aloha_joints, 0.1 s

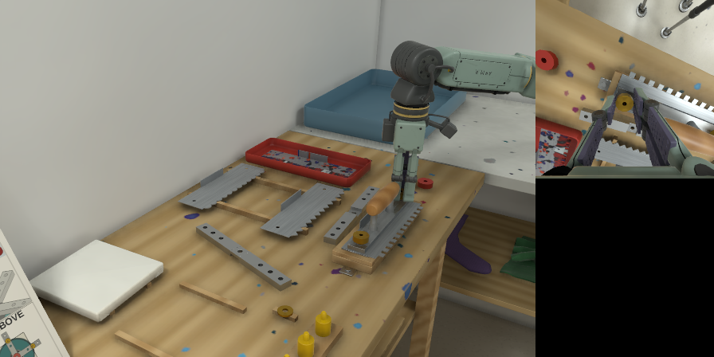R joints 63 97 -72 127 -73 100 -149, 589 11 880, 0 0 -100, -58 81 0, 28. Torso joints 578. Base. Camera 67 890 1366, 65 -63 -43, -70 -71 0
[1.093, 1.699, -1.249, 2.214, -1.273, 1.743, -2.599, 0.23, 0.578, 0.000, 0.000, 0.000]

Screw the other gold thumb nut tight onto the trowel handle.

[1.109, 1.750, -1.273, 2.215, -1.249, 1.693, -2.186, 0.00, 0.578, 0.000, 0.000, 0.000]
